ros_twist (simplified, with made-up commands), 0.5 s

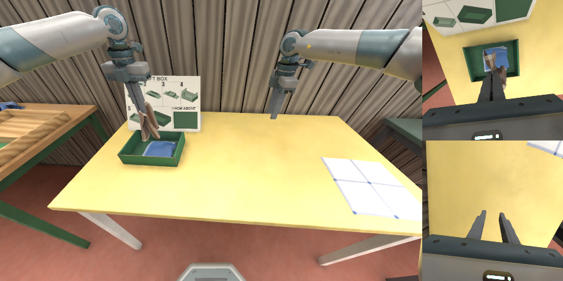R 685 -271 183, 0 0 -100, -100 -1 0, 36. L 626 267 232, 0 0 -100, -7 -100 0, 3. Base. Head 0 41. Camera 140 0 507, 75 0 -66, 0 -100 0

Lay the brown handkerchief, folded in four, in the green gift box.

right_twist: {linear: {x: 0.000, y: 0.000, z: 0.000}, angular: {x: 0.00, y: 0.00, z: 0.00}}
right_gripper: {position: 0.036}
left_twist: {linear: {x: -0.003, y: -0.061, z: -0.033}, angular: {x: 0.00, y: 0.00, z: 0.00}}
left_gripper: {position: 0.004}
cmd_vel: {linear: {x: 0.000, y: 0.000}, angular: {z: 0.000}}
head: {pan: 0.00, tilt: 0.00}
